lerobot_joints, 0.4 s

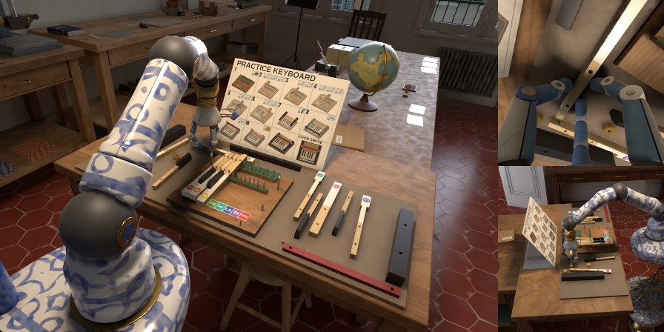R joints -10 51 14 67 -12 63 -156, 618 179 32, 0 0 -100, -100 -1 0, 29, tips 0 -23 147, 20 12 147, -19 11 146. Torso joints 495. Base. Camera -172 -371 585, 75 37 -55, 47 -88 5
{"j1.pos": -10.2, "j2.pos": 51.2, "j3.pos": 13.7, "j4.pos": 67.1, "j5.pos": -11.6, "j6.pos": 63.1, "j7.pos": -156.1, "grip.pos": 21, "thumb_x.pos": 0.0, "thumb_y.pos": -22.7, "thumb_z.pos": 146.8, "index_x.pos": 19.8, "index_y.pos": 11.5, "index_z.pos": 146.8, "middle_x.pos": -19.2, "middle_y.pos": 11.1, "middle_z.pos": 146.4, "t1.pos": 494.8, "forward.pos": 0.0, "left.pos": 0.0, "turn_left.pos": 0.0}

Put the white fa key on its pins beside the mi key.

{"j1.pos": -10.2, "j2.pos": 51.3, "j3.pos": 13.7, "j4.pos": 67.3, "j5.pos": -11.7, "j6.pos": 62.7, "j7.pos": -156.1, "grip.pos": 14, "thumb_x.pos": 0.0, "thumb_y.pos": -10.7, "thumb_z.pos": 146.8, "index_x.pos": 14.8, "index_y.pos": 8.5, "index_z.pos": 146.8, "middle_x.pos": -15.2, "middle_y.pos": 8.2, "middle_z.pos": 146.4, "t1.pos": 494.9, "forward.pos": 0.0, "left.pos": 0.1, "turn_left.pos": 0.0}
